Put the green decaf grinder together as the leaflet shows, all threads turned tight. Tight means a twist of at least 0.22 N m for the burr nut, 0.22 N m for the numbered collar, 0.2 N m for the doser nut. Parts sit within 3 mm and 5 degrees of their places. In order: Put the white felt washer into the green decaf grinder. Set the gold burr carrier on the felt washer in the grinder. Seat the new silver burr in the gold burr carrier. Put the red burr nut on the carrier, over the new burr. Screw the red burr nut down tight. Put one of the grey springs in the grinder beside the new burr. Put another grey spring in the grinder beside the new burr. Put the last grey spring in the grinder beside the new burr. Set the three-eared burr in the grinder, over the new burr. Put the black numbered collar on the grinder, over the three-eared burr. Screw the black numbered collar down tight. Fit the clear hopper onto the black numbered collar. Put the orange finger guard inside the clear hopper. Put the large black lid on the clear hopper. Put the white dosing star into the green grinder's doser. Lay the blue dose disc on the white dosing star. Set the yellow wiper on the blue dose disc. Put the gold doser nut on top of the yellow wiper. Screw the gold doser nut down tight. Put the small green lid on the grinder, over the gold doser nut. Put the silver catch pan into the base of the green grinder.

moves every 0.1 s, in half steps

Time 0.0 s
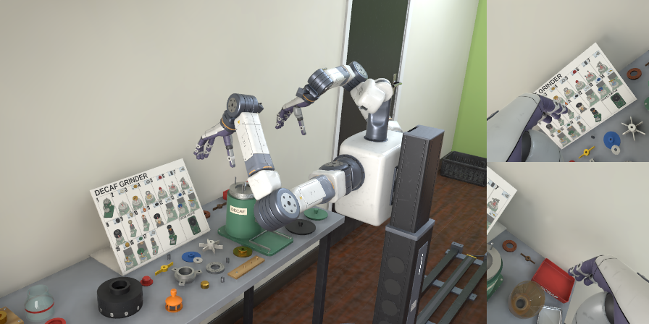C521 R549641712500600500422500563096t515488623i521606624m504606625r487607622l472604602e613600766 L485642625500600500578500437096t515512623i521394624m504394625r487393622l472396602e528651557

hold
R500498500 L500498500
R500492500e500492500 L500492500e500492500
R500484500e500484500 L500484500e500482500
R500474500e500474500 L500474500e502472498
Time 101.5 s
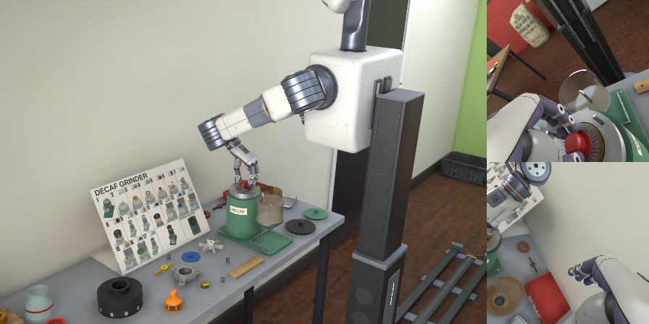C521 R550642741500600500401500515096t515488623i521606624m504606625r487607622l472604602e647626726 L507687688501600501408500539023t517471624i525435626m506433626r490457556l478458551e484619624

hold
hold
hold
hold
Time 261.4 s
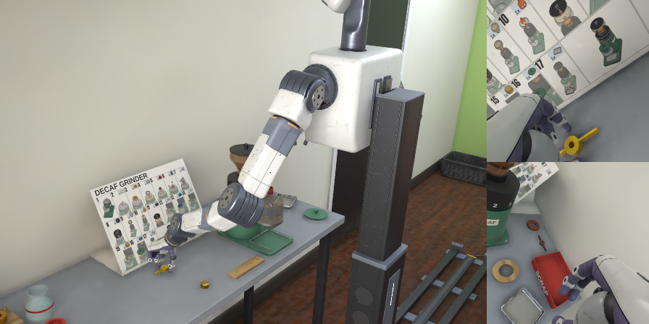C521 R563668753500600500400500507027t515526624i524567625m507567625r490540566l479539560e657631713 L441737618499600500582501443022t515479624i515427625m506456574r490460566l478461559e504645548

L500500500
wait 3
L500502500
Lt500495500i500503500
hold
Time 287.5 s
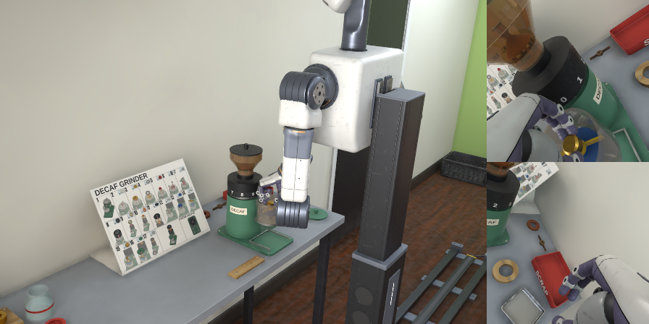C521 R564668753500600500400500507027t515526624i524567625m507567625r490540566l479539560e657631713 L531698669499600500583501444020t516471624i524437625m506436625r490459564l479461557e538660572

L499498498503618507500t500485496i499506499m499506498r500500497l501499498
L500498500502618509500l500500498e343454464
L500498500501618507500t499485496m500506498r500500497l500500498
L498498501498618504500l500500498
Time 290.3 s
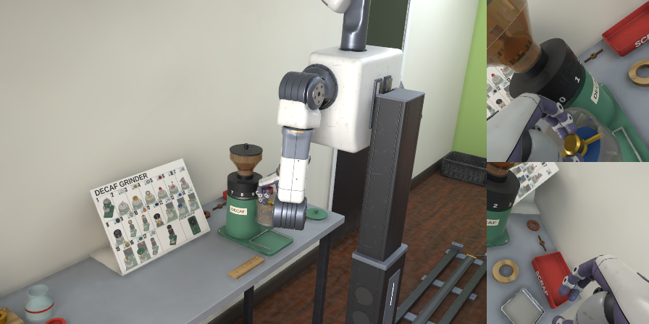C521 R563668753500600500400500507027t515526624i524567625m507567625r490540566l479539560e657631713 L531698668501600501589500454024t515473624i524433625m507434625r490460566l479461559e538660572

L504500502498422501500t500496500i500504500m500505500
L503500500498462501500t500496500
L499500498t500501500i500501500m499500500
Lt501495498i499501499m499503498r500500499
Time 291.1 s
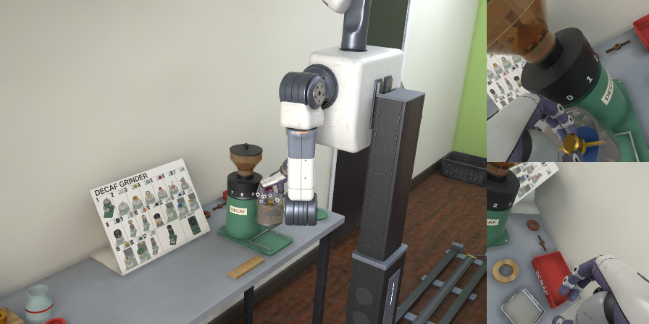C521 R564668753500600500400500507027t515526624i524567625m507567625r490540566l479539560e657631713 L531698669500600500593500463020t515470624i523436625m505436625r490460563l479461557e547660578

L497500500502608503500r500500497e377490429
L497500500505616506500t500487496m501506498r500500497l500500498
L500498500503618507500t500485495i499505499m501506498r500500497l500500498
L501498502502618509500t499484495i499506499m500506498l500500498e342450473
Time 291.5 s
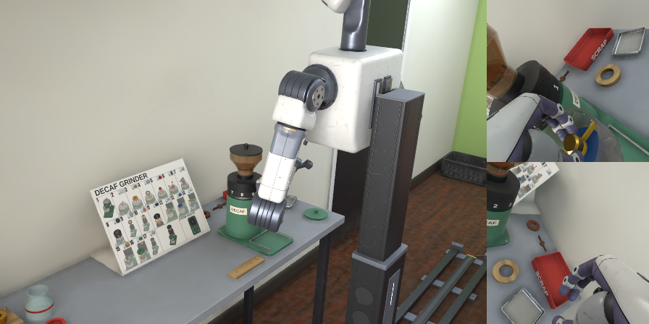C521 R563668753500600500400500507027t515526624i524567625m507567625r490540566l479539560e657631713 L531698668496600502541503409019t516470624i523436625m506436625r490460559l479460554e522657566

L500498503501618507500r500499497l500499498
L500498503498618504500m500507497l500499498
L500498503497616502500i499506498
L500498503496614501500
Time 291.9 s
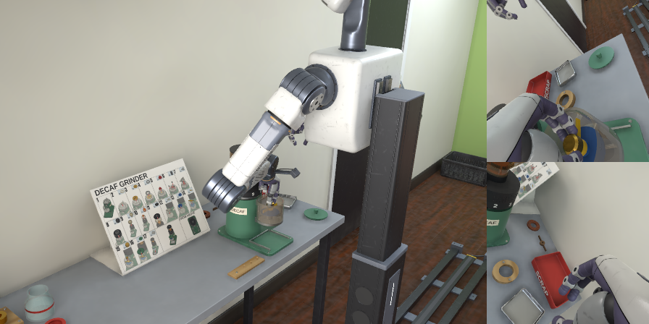C521 R563668753500600500400500507027t515526624i524567625m507567625r490540566l479539560e657631713 L531698668495600504465502406019t516470624i523437625m506436625r490459557l479459551e492644569

L500498503494614502500r499499499l500499499
L500498503494610502500t499487496i499505498m500506498
L500496503496580501500t500494498i500502499m500502499r500499500
L498496501499536498500t500501500i500499500m500499500r501501501l500501501
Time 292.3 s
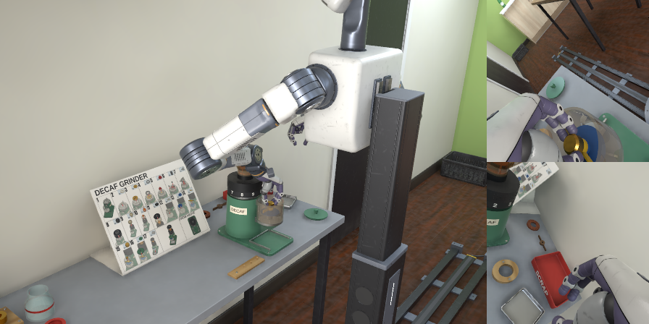C521 R563668753500600500400500507027t515526624i524567625m507567625r490540566l479539560e657631713 L531698668495600503417498444020t516471624i524436625m506436625r490458556l478458551e475627586

L500498500502478496500t499502500i500497500m500497500e518526468
L499498498503428498500t499504500i500496500m500495500e550562424
L502502496505398496500
L503500497505386496500r500500501
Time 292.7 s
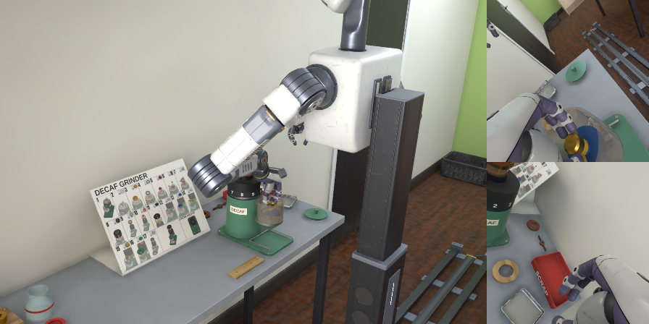C521 R563668753500600500400500507027t515526624i524567625m507567625r490540566l479539560e657631713 L530698668496600503443500418028t515475624i524432625m506432625r491460557l478459552e482636575

L503500500505382496500r500501502l501501504
L501500502506382498500t500501500i500499500r499499505l501501503
L501500502505382496500m500499500r499500504l501502503
L500500500502382496500r500501503l500501504
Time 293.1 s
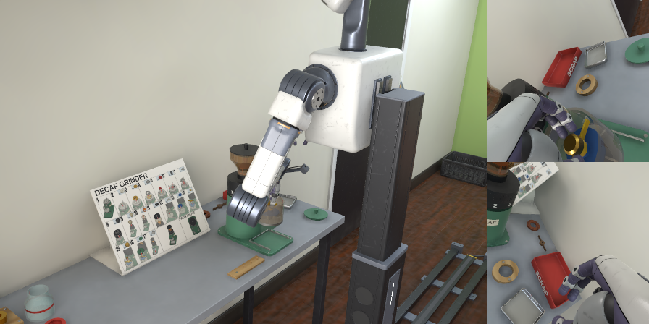C521 R563668753500600500400500507027t515526624i524567625m507567625r490540566l479539560e657631713 L531698668497600503526504403030t515476624i524431625m506430625r490460562l479461555e509652564

L501500502498380494500r500501503e668552524
L501502502495380494500t500498500m500502500r500500504l500500504e647536552
L502502503496382495500t500496500i500503500m500504500
L502500503499384498500m500504500e625510579
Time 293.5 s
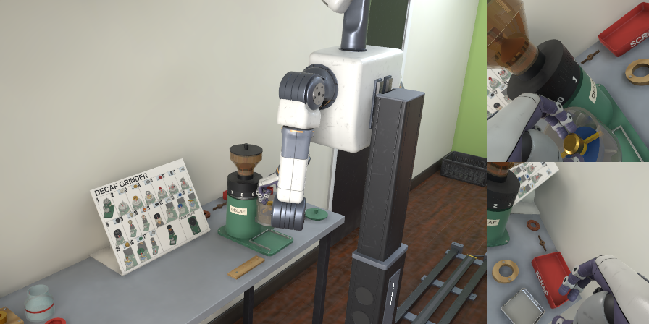C521 R563668753500600500400500507027t515526624i524567625m507567625r490540566l479539560e657631713 L531698668500600501587500450026t515473624i524432625m506433625r490460566l479461560e538660571

L501500502500414500500t500497500m500504500
L501498502498454501500t500497500i500503500m500504500
L497500500t500497500i500503501m500499500
Lt500502500i500500501m500499500
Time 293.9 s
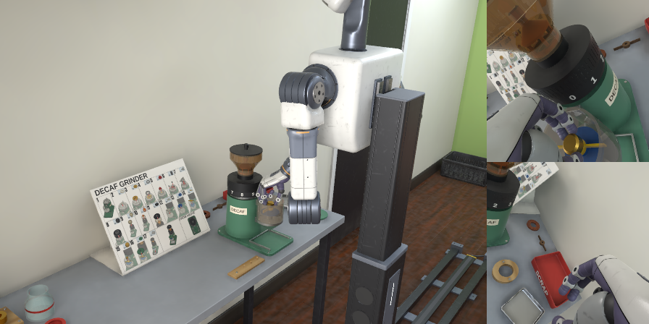C521 R563668753500600500400500507027t515526624i524567625m507567625r490540566l479539560e657631713 L531698669500600500597500478023t515472624i524435626m506434625r490460566l479461560e549660580

L497500500500532500500t500496499i499500500m500503499l500499499
L498500501500574500500t501488497i499503498m500507498r500500497l501500498e422500447
L500500500502606503500t501482495i499506498m500509497l501500497
L499500498504616505500r500500497l501500497e360482430
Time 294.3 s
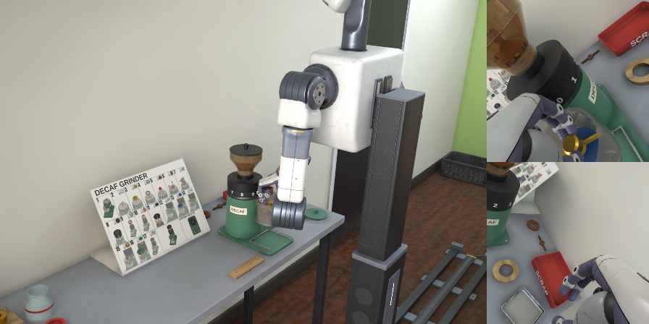C521 R564668753500600500400500507027t515526624i524567625m507567625r490540566l479539560e657631713 L531698669499600500576501435019t516470624i523436625m506436625r490460563l479461558e538660572

L500498500503618507500i500505499m500508497r500500497
L498498501503618507500r500500497l501500497e340454467
L500498503501618507500i499506498r500500497
L500498503498618504500r500500497l500500498
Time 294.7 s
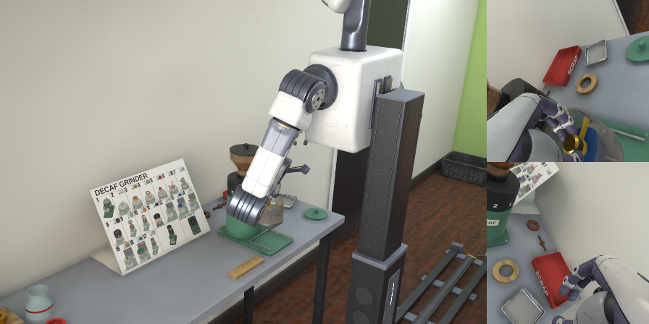C521 R563668753500600500400500507027t515526624i524567625m507567625r490540566l479539560e657631713 L531698668495600503507503400019t517470624i523436625m506436625r490460560l479461554e509652565

L500498503497618502500t499484495r500499497l500500498
L500498503496618501500
L500498503496614501500
L500498503496612501500i499504499r499499499l500499499
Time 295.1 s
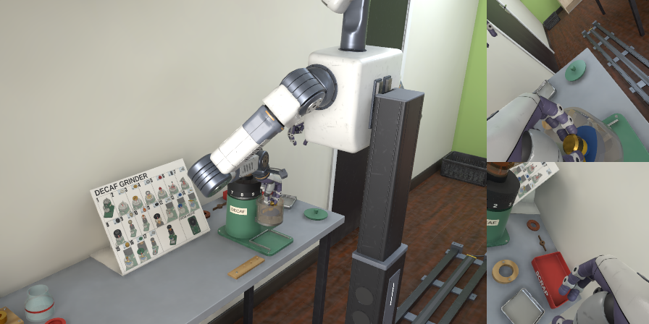C521 R563668753500600500400500507027t515526624i524567625m507567625r490540566l479539560e657631713 L531698668495600503436499423019t517470624i523436624m506436625r491460558l479461553e482635576

L501496504498586501500
L501496504500546500500
Lt498484495i500505499r500499499l500499499
hold
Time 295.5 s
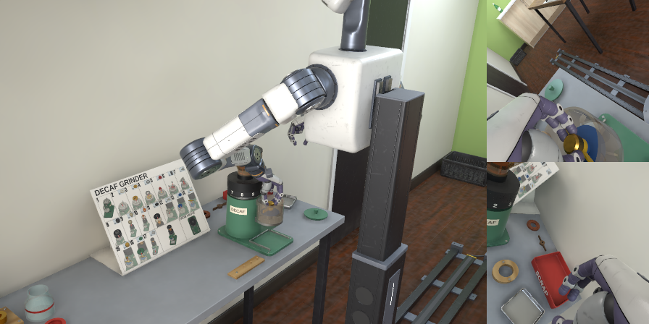C521 R563668753500600500400500507027t515526624i524567625m507567625r490540566l479539560e657631713 L530698668495600504416498445019t517470624i524436625m506437625r490459557l478459552e475627586

hold
L500498503t498489497i499503499m500505498
L500498500500494500500t499497500i500501500m500501500
L500498500502460499500t500501500i500498500m500499500e523532456
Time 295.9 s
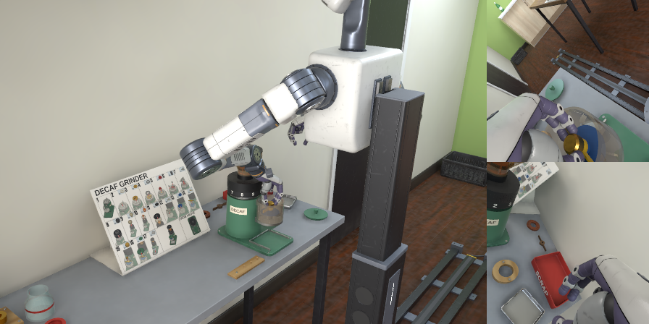C521 R563668753500600500400500507027t515526624i524567625m507567625r490540566l479539560e657631713 L530698668496600504418499443021t517471624i524436625m507436625r490458556l478459551e475627586

L502498499503422497500t500503500i500497500m500497500e554564421
L500500497505394496500t500503500i500496500m500496500
L502500496505386496500m500497500
L502500499505382496500t500501500i500499500m500497500r500501502l500501501
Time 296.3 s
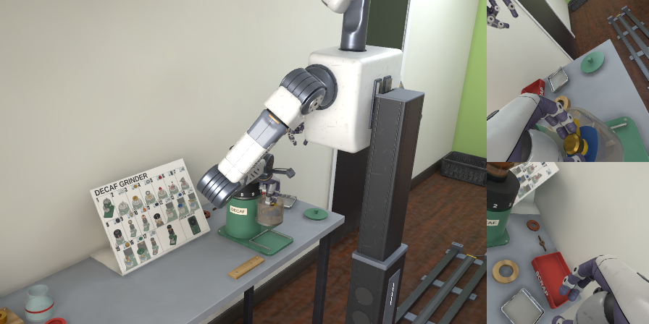C521 R563668753500600500400500507027t515526624i524567625m507567625r490540566l479539560e657631713 L531698668496600503472502404028t517475625i524432625m507432625r490458556l478459551e489641570

L503500500505382496500t499501500r500503503
L501500502505382496500i500499500r500501506l501501505
L500502500501382494500t498501500l501501504
L500502500498382494500r500500503e660546531
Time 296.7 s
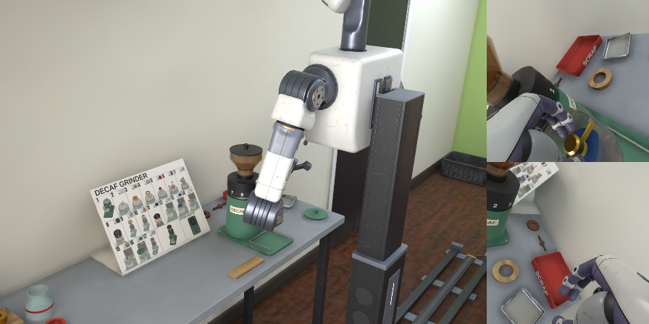C521 R563668753500600500400500507027t515526624i524567625m507567625r490540566l479539560e657631713 L531698668498600503539504408029t516475625i524431625m507431625r490460562l479461555e519656564

L501502502495382494500t499495500i500504500m500505500r500500504l500500504e640532557
L502500503496382495500
L502500503498386497500t500495500m500505500e622508579
L503500500498422501500t500500499i500504500m500505500
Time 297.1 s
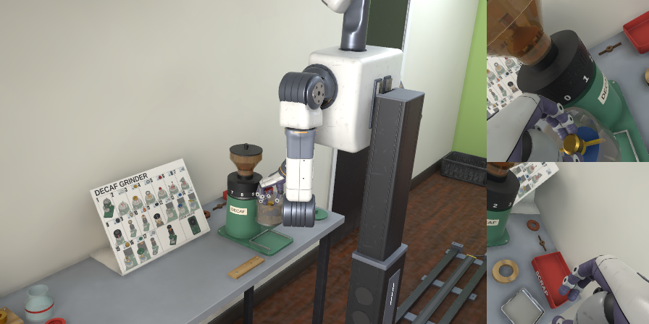C521 R563668753500600500400500507027t515526624i524567625m507567625r490540566l479539560e657631713 L531698669501600501595499470022t515472625i524435625m507434626r490460566l479461559e545660576

Lm499500500
L499500498498492501500t500499499i500499500m500502499
Lt501492499i499501500m500504498
Lt501487498i499504499m500507498r500500497l500500497
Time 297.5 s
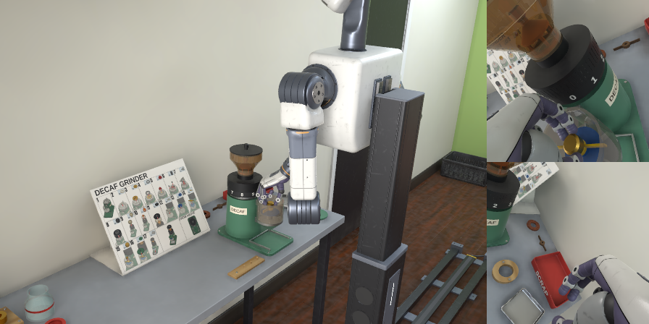C521 R563668753500600500400500507027t515526624i524567625m507567625r490540566l479539560e657631713 L531698668500600501597500477021t515472624i524435625m507435625r490460566l479461559e549660579

L500500500500504500500t501487497i499506498l501500497
L498500501500538500500i499506498m499506498r500500497
L498500501500580500500i499506498m499507497r500500497l501499498
L498500501502608503500t501488497l501499498e377492429
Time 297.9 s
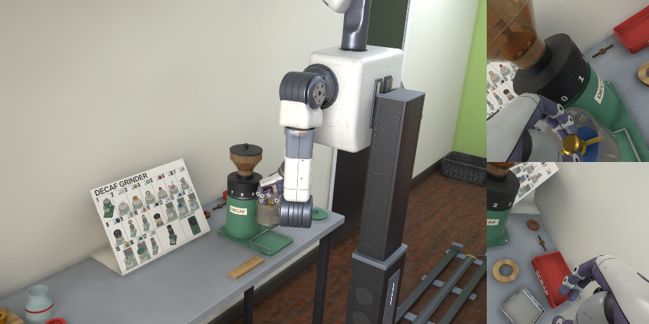C521 R564668753500600500400500507027t515526624i524567625m507567625r490540566l479539560e657631713 L531698669500600500585500447019t516471624i524436625m506436625r490460562l479460556e543660574

L500500500505616506500t500485496i499506499r500500497l500500498
L500500500503618507500t500484495i499506498m500507497r500500497l500500498
L501498502502618509500t500483495i499507498l500500498e341452471
L500498503501618507500m500508497r500499497l500499498
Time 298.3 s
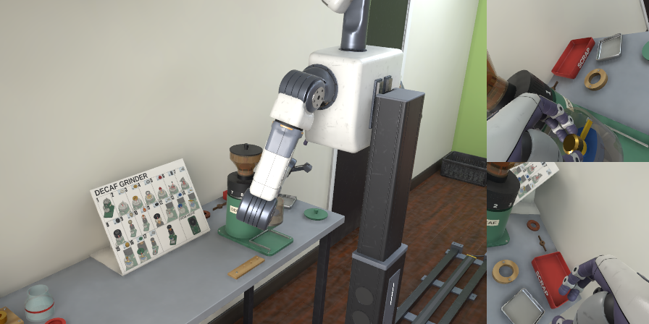C521 R563668753500600500400500507027t515526624i524567625m507567625r490540566l479539560e657631713 L531698668495600503522504403019t516470624i524436625m505436625r490460559l479460553e515655565

L500498503498618504500l500499498
L500498503496616501500t500483495
L500498503496616501500
L501498504496614501500t499483495r499498499l500499499
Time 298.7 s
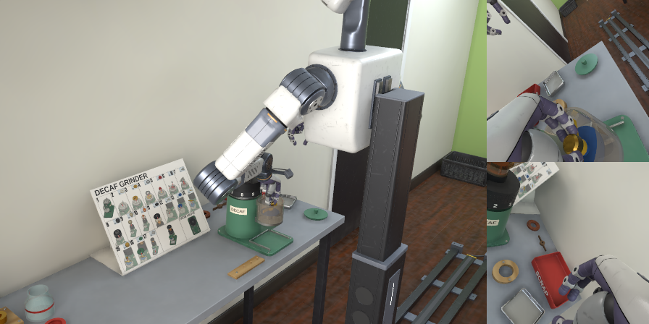C521 R563668753500600500400500507027t515526624i524567625m507567625r490540566l479539560e657631713 L531698668495600504448500415018t516470624i524437625m505437625r490459557l478459551e486639572

L501498504494610502500t499486496i499506499m501506498r500499500
L500498503496578501500t500494498i500502499m500503499
L498498501t500501500i500499500m500499500r500501500l500501501
L500498500502478499500t500502500i500497500m499497500r500501500e519526469
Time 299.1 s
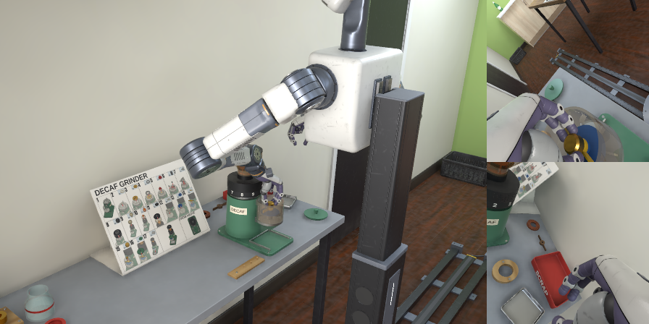C521 R563668753500600500400500507027t515526624i524567625m507567625r490540566l479539560e657631713 L530698668495600503417498444021t516472624i524435625m505436625r490459557l478459551e474627586

L500498497503430498500t499504500i500496500m500495500e550560424
L502502496505398496500
L503500497506386495500i500499500
L503500500507382497500t500501500i500499500m500498500r500500503l500500502
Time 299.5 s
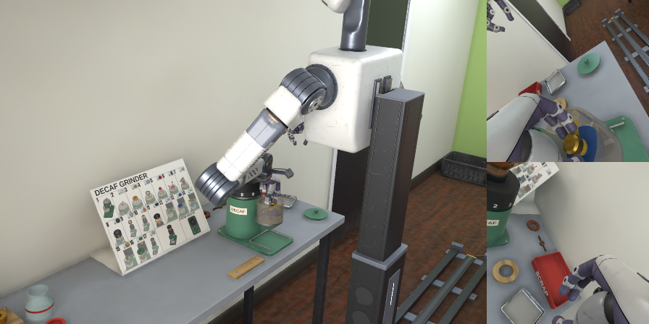C521 R563668753500600500400500507027t515526624i524567625m507567625r490540566l479539560e657631713 L531698668496600503468502405028t516475624i524432625m505432625r490459557l478459552e487640571

L501500502506382498500r500501504l501501503
L501500502505380496500i500498500m501499500r499499505
L501500502501382494500r500500505l501502503
L501502502499380493500r500500504l501502503e666550526
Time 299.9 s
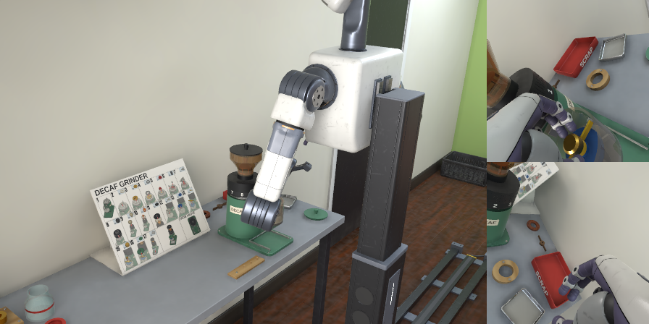C521 R563668753500600500400500507027t515526624i524567625m507567625r490540566l479539560e657631713 L531698668497600503536504407030t516475624i524430625m506430625r490459562l479460555e518655563

L500502503497382493500t499498500i500501500m500502500r500501504l500501505e642534553
L500500503496382495500t499495500i500504500m500505500
L500500503496384498500m500505500l500499502e625510582
L504500502497412500500t500495500i500504500m500505500
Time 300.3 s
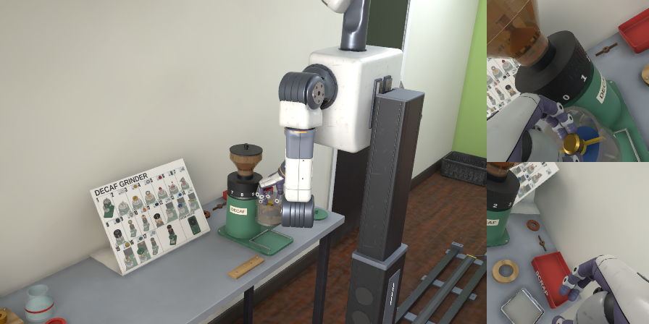C521 R563668753500600500400500507027t515526624i524567625m507567625r490540566l479539560e657631713 L531698668501600500594499467023t514472624i524434625m506435625r490460566l479461560e544660575

L501498502t501500500i499504501m500505500
Lt501501500m500501500
L497500500t501495498i499501499m500504498
L500500500500530500500t501486496i499503498m500506497r500500497l500500498
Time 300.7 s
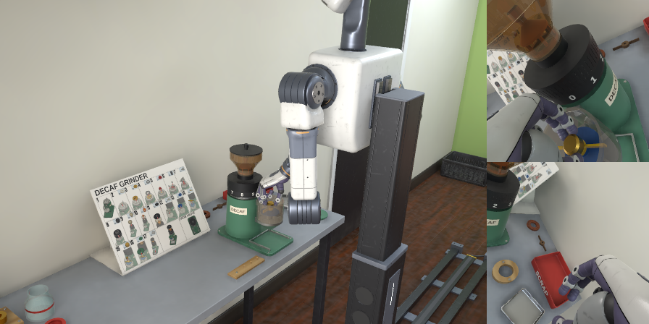C521 R563668753500600500400500507027t515526624i524567625m507567625r490540566l479539560e657631713 L531698669501600500597499476022t515472624i523435625m506436626r490460566l479461560e550660579

L501500502501572502500t501485496l501500497e423502449
L498498501502604503500t500487497i500504499r500500497
L498498501504614505500m499506498r500500497l501499497
L498498501503616507500t500486496i500505499m499507497r500500497e352468447
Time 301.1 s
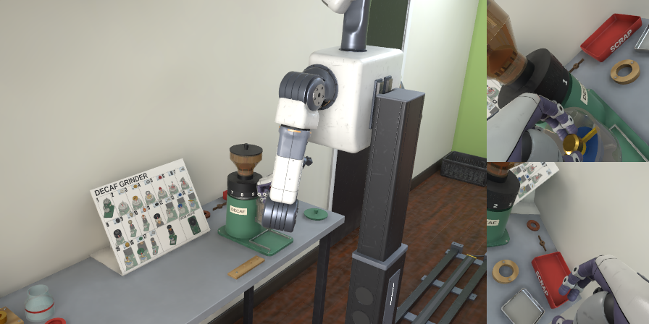C521 R563668753500600500400500507027t515526624i524567625m507567625r490540566l479539560e657631713 L531698668498600501561502421019t516470624i524436625m506436625r490460562l479460556e531659568

L498498501503618507500t500484495m500508497r500500497l500500498
L500498503501618507500t500483495i499505498r500500497l500500498
L500498503498616504500l500500498e337426518
L500498503497616502500t499484495r500499498l500499498
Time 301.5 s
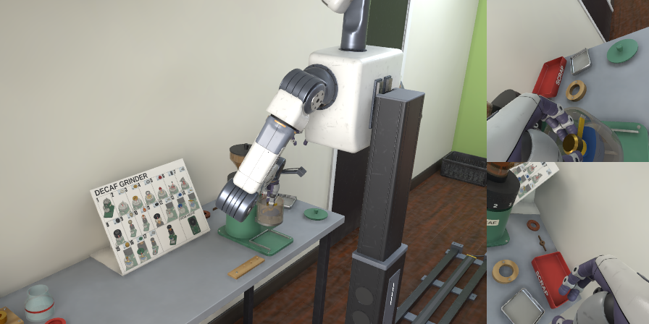C521 R563668753500600500400500507027t515526624i524567625m507567625r490540566l479539560e657631713 L531699668495600503488502401019t515470624i524436624m506436625r490460559l479460553e501649566

L500498503496616501500r500499498l500499498
L501498504496616501500
L501498504496612501500
L501496504497584502500r500499499l500499499
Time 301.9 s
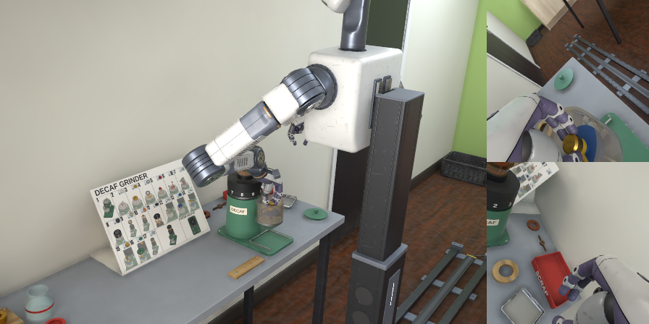C521 R563668753500600500400500507027t515526624i524567625m507567625r490540566l479539560e657631713 L531699668495600504423498436019t515470624i524436624m506436625r490459557l478459552e477630581

L501496504498546501500
hold
Lt498484495i499505499r499498499
hold
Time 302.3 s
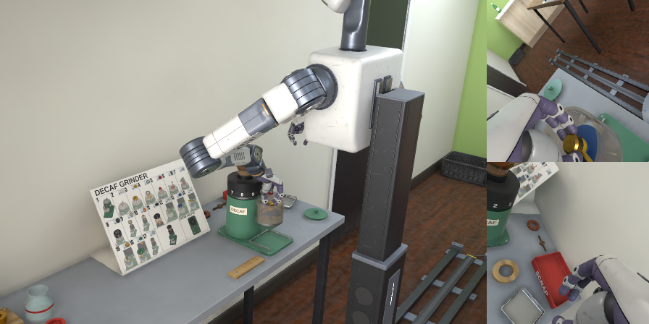C521 R563668753500600500400500507027t515526624i524567625m507567625r490540566l479539560e657631713 L530699668495600504416498446019t516470624i524436624m506436625r490458556l478458551e474626587

Lt499489497i499503499m500506498r500499500
L500498503t500497499i500501499m500502499r500501500
L500498503502490499500t500501500i500499500m500499500e507512487
L500498500503456498500t500503500i500497500m500496500r500501500e532544447
L500500497503418497500t500503500i500496500m500496500
